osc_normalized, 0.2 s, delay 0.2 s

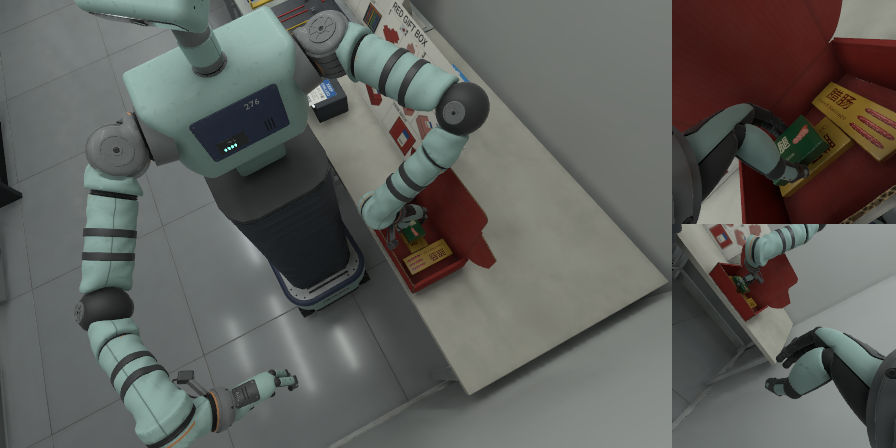R 551 -179 1131, 18 17 -97, 0 99 17, 26, tips 13 20 104, 17 59 106, 3 59 105. L 337 270 916, 0 0 -100, -5 -100 0, 51, tips 13 -6 104, 18 -69 105, 4 -69 105. Base. Camera 624 -7 1859, -39 10 -92, 48 87 -11

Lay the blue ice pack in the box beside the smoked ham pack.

[0.000, 0.000, 0.000, 0.000, 0.000, 0.000, 0.35, 0.000, 0.000, 0.000, 0.000, 0.000, 0.000, 0.000, 0.000, 0.000, -0.018, -0.051, 0.281, 0.008, 0.002, 0.213, -0.71, 0.000, 0.041, 0.000, 0.000, -0.052, 0.000, 0.000, -0.054, 0.000, 0.000, 0.000, 0.000]
